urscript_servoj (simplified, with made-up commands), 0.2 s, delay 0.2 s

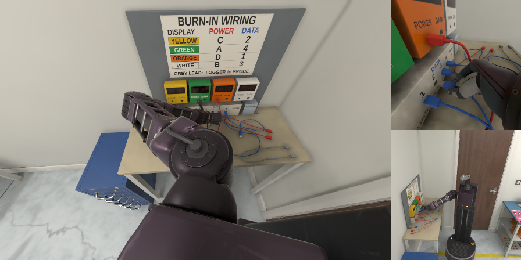R joints 76 32 135 103 -2 -15 -21, 70 -621 45, 11 -63 -77, -98 -18 1, 5, tips 12 26 105, 13 50 106, 6 38 53, -8 36 47, -19 35 43. Torso joints 692. Base. Head -78 52. Camera 66 -77 605, 13 -60 -79, -98 -21 0
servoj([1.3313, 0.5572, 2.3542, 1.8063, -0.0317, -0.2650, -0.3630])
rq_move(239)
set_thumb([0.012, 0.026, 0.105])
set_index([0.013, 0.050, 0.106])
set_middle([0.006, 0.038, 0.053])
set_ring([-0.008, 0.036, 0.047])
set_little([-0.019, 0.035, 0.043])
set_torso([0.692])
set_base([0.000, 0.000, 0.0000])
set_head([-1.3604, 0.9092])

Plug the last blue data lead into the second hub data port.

servoj([1.3370, 0.5721, 2.3477, 1.7974, -0.0534, -0.2795, -0.3769])
rq_move(255)
set_thumb([0.014, 0.040, 0.101])
set_index([0.015, 0.035, 0.101])
set_little([-0.018, 0.035, 0.043])
